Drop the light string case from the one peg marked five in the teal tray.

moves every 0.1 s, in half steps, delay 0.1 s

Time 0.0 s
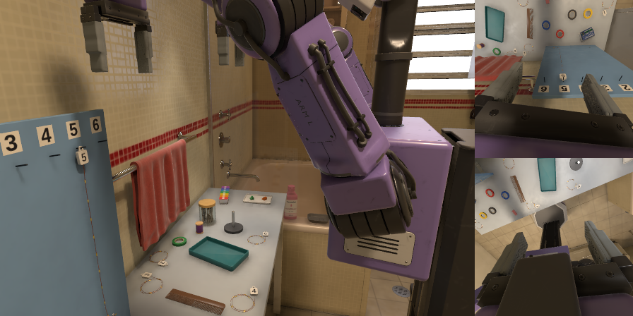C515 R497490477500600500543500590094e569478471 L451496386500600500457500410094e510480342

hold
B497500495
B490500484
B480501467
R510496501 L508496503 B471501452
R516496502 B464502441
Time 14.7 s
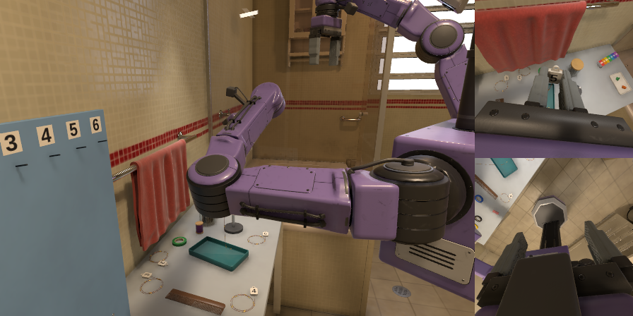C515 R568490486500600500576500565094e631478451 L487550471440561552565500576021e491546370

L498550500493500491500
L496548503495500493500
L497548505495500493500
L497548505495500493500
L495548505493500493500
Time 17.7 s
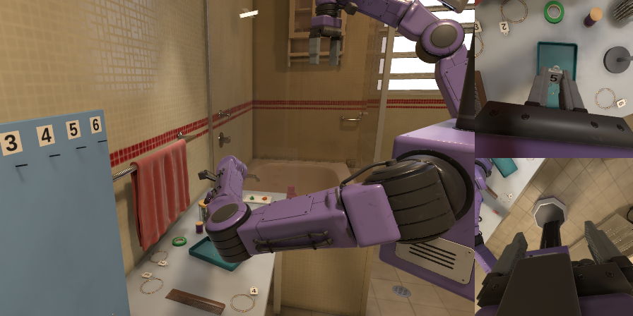C515 R568490486500600500576500565094e631478451 L477618475467590528565500576021e499571376

L495558507495500491500
L497558508495500491500
L497556510495502493500
L497554510493500493500
L500554512493500493500
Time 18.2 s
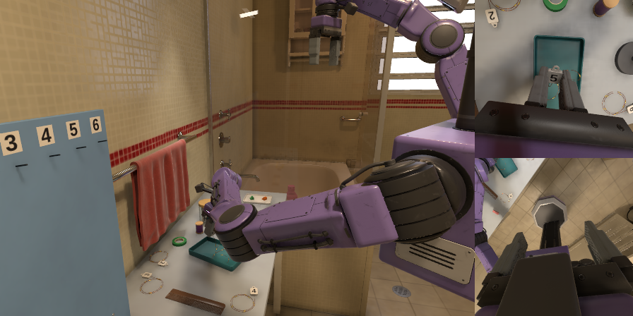C515 R568490486500600500576500565094e631478451 L476631477473594523565500576021e504573382

L499550510493500493500
L499546510495500493500
L499542508495500493500
L501540506495500495500
L501536504
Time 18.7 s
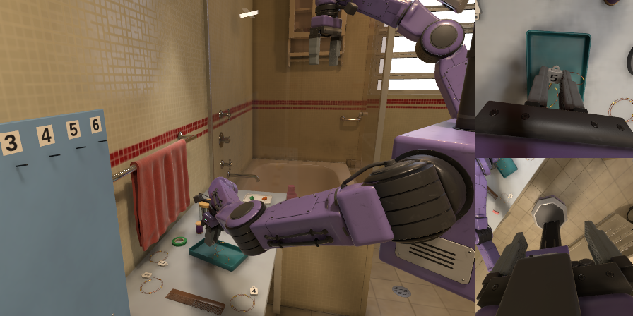C515 R568490486500600500576500565094e631478451 L476641479478596519565500576021e509574389

L500532502498500498500
L500528502
L502526502
L502520502
L500516500
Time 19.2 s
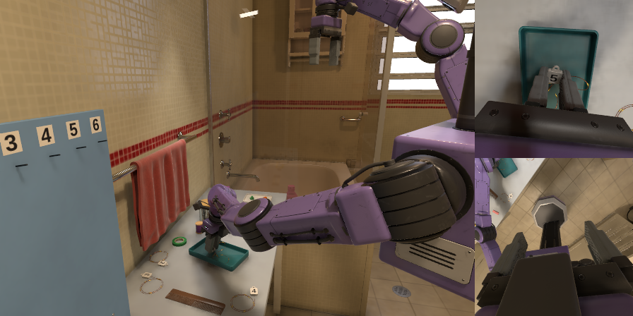C515 R568490486500600500576500565094e631478451 L476647480479596517565500576021e513575392

hold
L500506500
hold
hold
hold
L498502500
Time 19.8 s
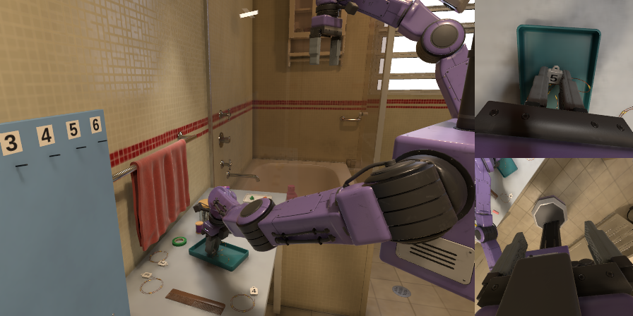C515 R568490486500600500576500565094e631478451 L476647480479596518565500576021e513575393

hold
hold
hold
L500500500
hold
hold
hold
L500500500
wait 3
L500500500500500500515
hold
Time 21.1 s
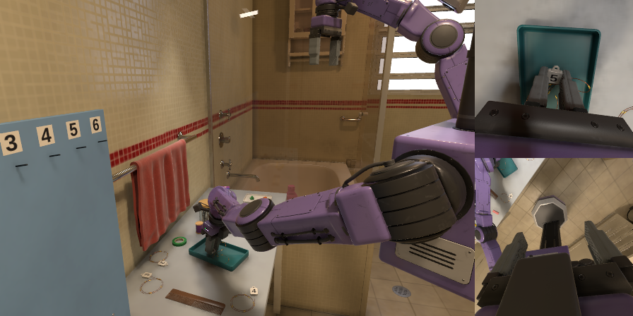C515 R568490486500600500576500565094e631478451 L476647480479596517565500576032e513575392

hold
hold
hold
L500496500
L500488500
L502470498
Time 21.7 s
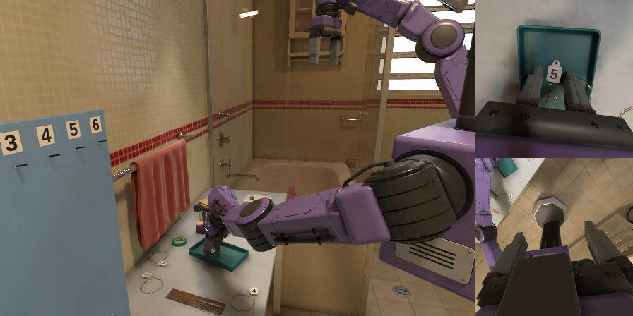C515 R568490486500600500576500565094e631478451 L476647480479596518565500576036e513575392

L504448497
L509424493
L514408488
L521398481
L529400476
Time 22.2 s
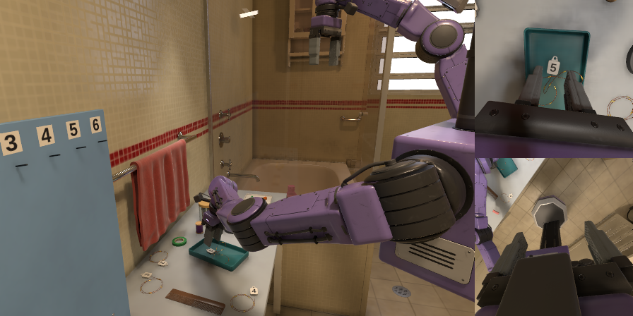C515 R568490486500600500576500565094e631478451 L477634479479596518565500576036e505571386

L532410473
L532424471
L527444476
L521462481e487492482
hold
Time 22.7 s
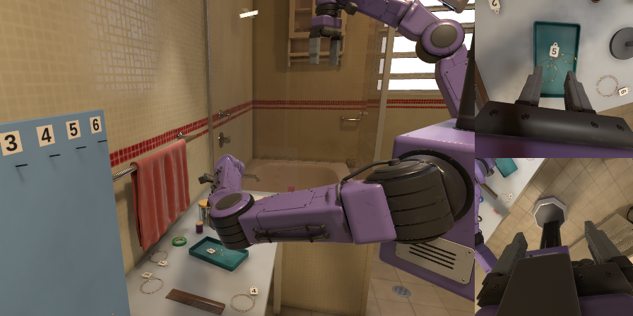C515 R568490486500600500576500565094e631478451 L483617473479596518565500576036e499566379

hold
L502496500
hold
hold
hold
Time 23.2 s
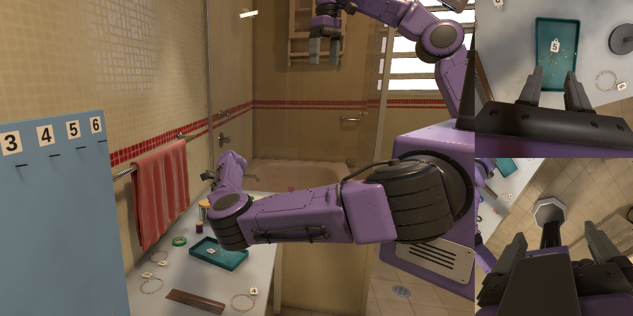C515 R568490486500600500576500565094e631478451 L484616472479596518565500576036e499566379

hold
hold
hold
hold
hold
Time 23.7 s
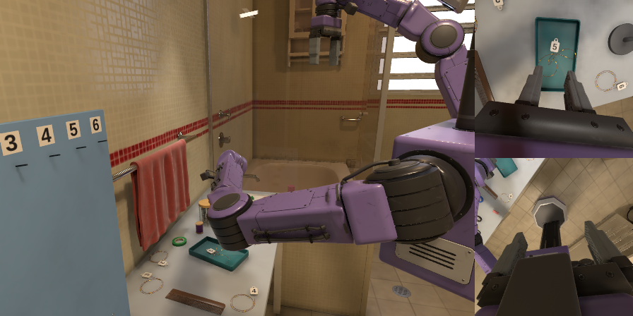C515 R568490486500600500576500565094e631478451 L484616473479596517565500576036e499566379

hold
hold
hold
hold
hold
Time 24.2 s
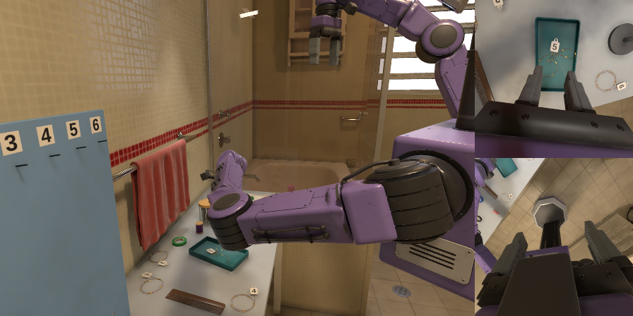C515 R568490486500600500576500565094e631478451 L484616473479596518565500576036e499566379

done
